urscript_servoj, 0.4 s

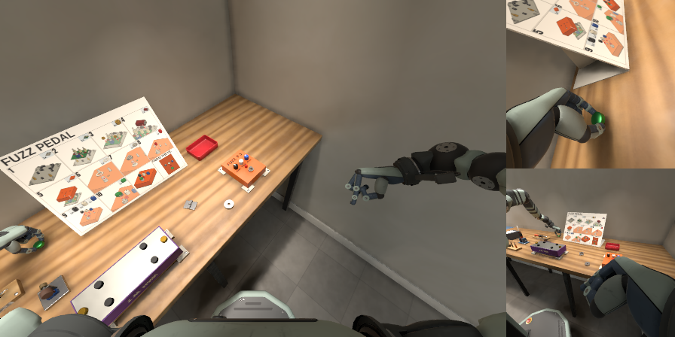R joints 162 55 -9 112 -10 -60 -45, 356 -240 233, -55 50 -67, 67 74 -1, 0, tips 18 37 67, 15 37 104, 5 36 62, -8 34 56. L joints 140 72 -48 62 -41 -28 -55, 316 676 26, -1 -1 -100, -100 2 1, 9, tips 13 -24 104, 13 -55 105, 5 -36 54, -9 -35 48. Torso joints 738. Base. Head 0 52. Camera 128 1 645, 62 0 -78, 0 -100 0
servoj([2.8280, 0.9532, -0.1612, 1.9612, -0.1720, -1.0545, -0.7834]) # right
rq_move(255) # right
set_thumb([0.018, 0.037, 0.067]) # right
set_index([0.015, 0.037, 0.104]) # right
set_middle([0.005, 0.036, 0.062]) # right
set_ring([-0.008, 0.034, 0.056]) # right
servoj([2.4418, 1.2636, -0.8348, 1.0746, -0.7120, -0.4833, -0.9593]) # left
rq_move(226) # left
set_thumb([0.013, -0.024, 0.104]) # left
set_index([0.013, -0.055, 0.105]) # left
set_middle([0.005, -0.036, 0.054]) # left
set_ring([-0.009, -0.035, 0.048]) # left
set_torso([0.738])
set_base([0.000, 0.000, 0.0000])
set_head([-0.0005, 0.8997])

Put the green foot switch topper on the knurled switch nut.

servoj([2.8291, 0.9529, -0.1616, 1.9624, -0.1718, -1.0537, -0.7832]) # right
set_index([0.015, 0.038, 0.104]) # right
set_middle([0.005, 0.036, 0.063]) # right
set_ring([-0.008, 0.033, 0.056]) # right
servoj([2.5802, 1.2434, -0.9743, 0.9911, -0.8844, -0.6948, -0.8706]) # left
rq_move(255) # left
set_thumb([0.014, -0.033, 0.102]) # left
set_index([0.015, -0.046, 0.102]) # left
set_middle([0.005, -0.037, 0.053]) # left
set_ring([-0.009, -0.036, 0.047]) # left
set_base([0.000, 0.000, 0.0001])
set_head([-0.0016, 0.8993])
